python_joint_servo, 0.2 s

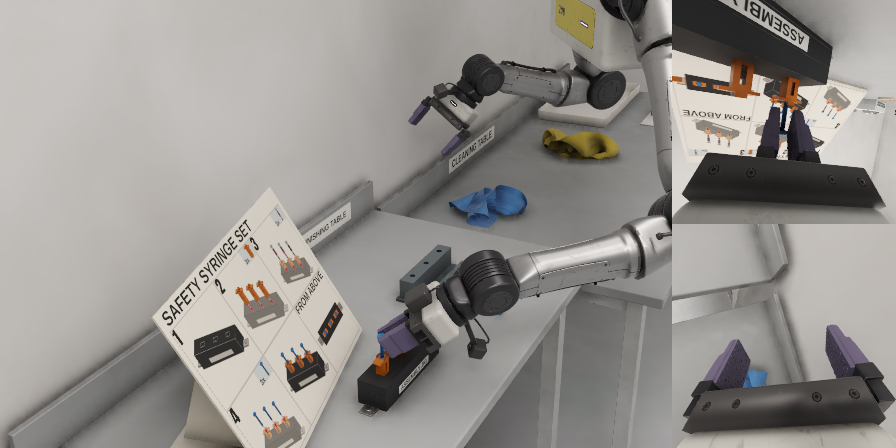R joints -28 17 -9 140 -3 -68 148, 314 -238 151, 67 0 -74, 58 -62 52, 94. L joints -2 39 2 85 -120 31 154, 524 497 100, 83 -11 -55, 14 99 1, 13. Torso joints 561. Base. Camera 682 1614 837, -7 -90 -43, -99 10 -5
right.servo_j([-0.496, 0.300, -0.154, 2.438, -0.045, -1.194, 2.591])
right.gripper.move(0.094)
left.servo_j([-0.035, 0.675, 0.039, 1.480, -2.100, 0.541, 2.696])
left.gripper.move(0.013)
torso.move(0.561)
base.move(0.000, 0.000, 0.000)

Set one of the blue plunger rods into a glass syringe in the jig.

left.servo_j([-0.034, 0.673, 0.035, 1.472, -2.093, 0.535, 2.687])
left.gripper.move(0.009)
